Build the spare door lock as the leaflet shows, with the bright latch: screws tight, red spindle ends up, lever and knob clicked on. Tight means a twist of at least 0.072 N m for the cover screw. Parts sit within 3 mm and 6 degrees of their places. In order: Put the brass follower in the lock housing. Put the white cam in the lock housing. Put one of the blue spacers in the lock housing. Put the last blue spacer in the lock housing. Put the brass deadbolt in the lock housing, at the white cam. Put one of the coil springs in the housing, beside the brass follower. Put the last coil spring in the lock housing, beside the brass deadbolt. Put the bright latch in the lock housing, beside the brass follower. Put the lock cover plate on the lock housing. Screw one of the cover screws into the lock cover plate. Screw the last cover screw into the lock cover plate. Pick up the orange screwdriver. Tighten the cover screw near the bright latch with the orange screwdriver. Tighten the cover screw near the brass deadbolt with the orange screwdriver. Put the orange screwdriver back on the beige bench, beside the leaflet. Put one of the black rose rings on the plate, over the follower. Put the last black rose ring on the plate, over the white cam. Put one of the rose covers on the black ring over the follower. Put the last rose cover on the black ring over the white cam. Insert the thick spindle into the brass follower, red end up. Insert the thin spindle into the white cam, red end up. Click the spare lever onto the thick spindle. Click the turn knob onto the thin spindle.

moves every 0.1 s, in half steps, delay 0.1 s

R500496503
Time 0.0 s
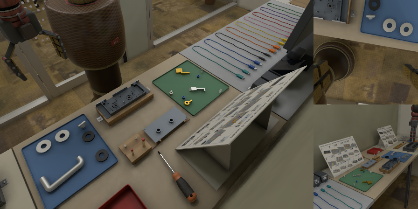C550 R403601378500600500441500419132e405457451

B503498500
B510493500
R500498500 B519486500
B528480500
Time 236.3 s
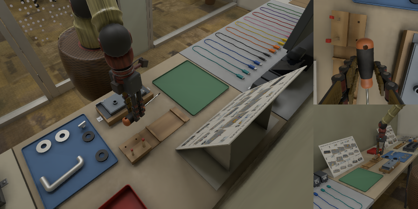C550 R482632350508599494416510553031e439505428

R573470396499430499500
R571468399497430497500
R571468402497432497500
R571470402497434497500
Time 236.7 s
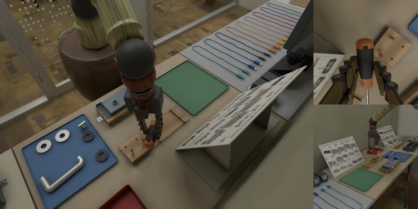C550 R498626327510600501401510505031e449515410

R567478409497440497500
R560486417497446497500
R553504427496450499500
R545532439496456499500
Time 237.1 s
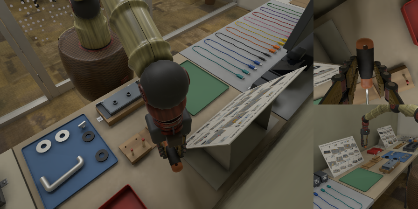C550 R512623308509599505408510462031e458532394

R532560456499468499500
R519574477499484499500
R507576493499494499500
R500574503
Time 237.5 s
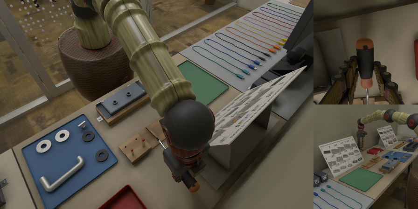C550 R519638299509599506418511444031e463548386

R497572506
R499564504
R499550501
R497532503
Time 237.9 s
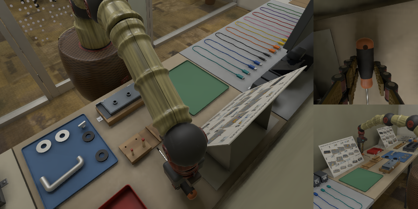C550 R518652299509599506418511444031e464554384

R499516504
Re503542503
Re503540503
hold
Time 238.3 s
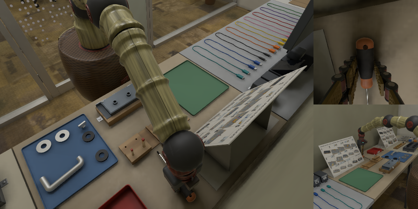C550 R518656299509599506418510444031e464557385

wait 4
R499494504
hold
R499494504
hold
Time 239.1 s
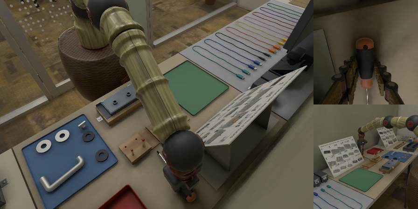C550 R518655299509599506418511444031e464557385

hold
R499496504500500500514
hold
hold
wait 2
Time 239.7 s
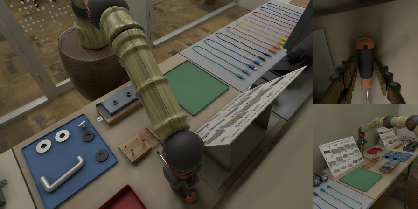C550 R518655299509599506418511444045e464557385

hold
hold
hold
R499468504
R496442504499502501511
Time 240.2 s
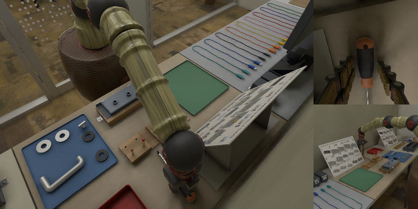C550 R518654299509599506418511444045e464556385

R476426511497512500500
R450438522499526501500
R419460532500544503500
R398484540500556506500
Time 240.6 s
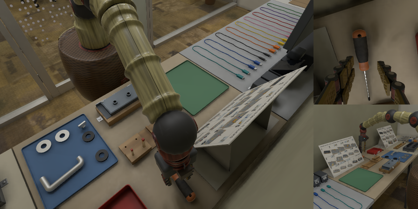C550 R509642303509600503409509460052e457541391

R386502545500564506500
R382504546500568506500
R379504549500568506500
R379504549502568507500
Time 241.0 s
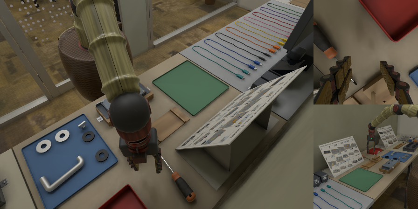C550 R484643312506600499401506508056e445527401

R378504548503568506500
R379506546503568506500
R387510543503564506500
R400516541503558506500
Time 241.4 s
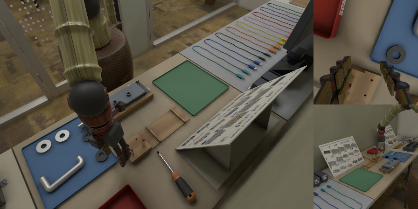C550 R459645321503600498416503554056e434519408

R426524530503542506500
R456530519503524503500
R482522508503510503500
Re500524503
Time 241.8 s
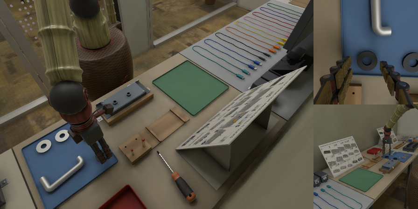C550 R447651325501600500430501571056e430520408

Re502518507
R499494504
hold
hold
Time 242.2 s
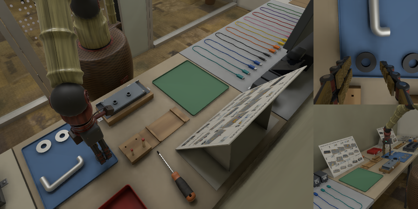C550 R447651325500600500430500571056e430521409

hold
hold
R501496501
hold
hold
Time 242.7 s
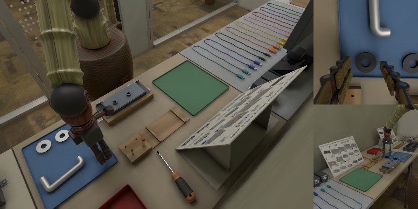C550 R448651325500600500430500571056e430521409

hold
R499508504
R499518504
R499522504
R499516501
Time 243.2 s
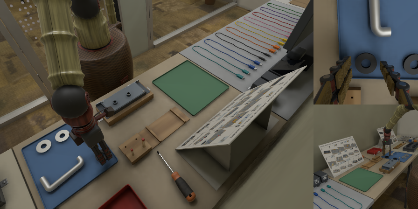C550 R448654325500600500430500571056e430523408

R499508504
R499500504
hold
R500496503499500499478
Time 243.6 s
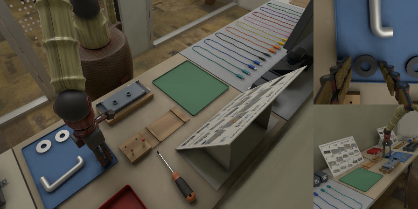C550 R447656325500600500430500571056e430523407

hold
R499496501
hold
hold
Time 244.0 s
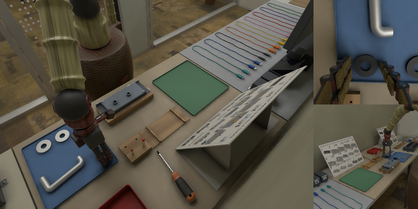C550 R447656325501600499430501571056e430523407

hold
R500496503
hold
hold
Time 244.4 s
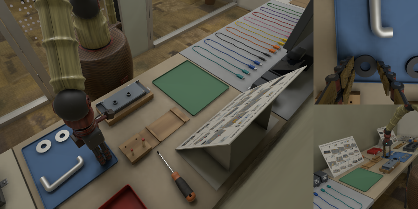C550 R447656325501600499430501571044e430523407

hold
hold
hold
R500470506
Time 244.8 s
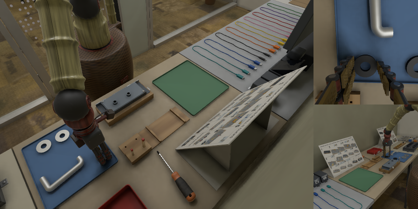C550 R447656325501600499430501571044e430523407

R503444514
R515438552
R527452595
R534464620
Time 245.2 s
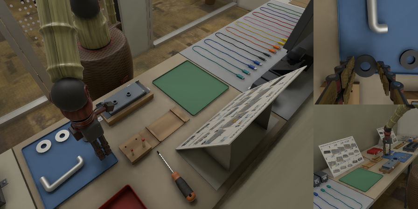C550 R449647332501600499430501571044e430514418

R537470626
R538478624
R538478621
R535478622
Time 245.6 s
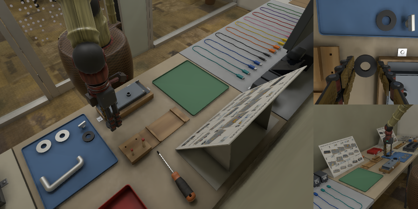C550 R457642358500600498430502571044e430505438

R534478623
R534482617
R530492603
R522506574
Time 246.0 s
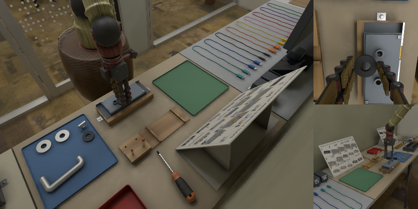C550 R464638383500600498430502571044e427499455

R513518545
R505516521
R500508506
hold
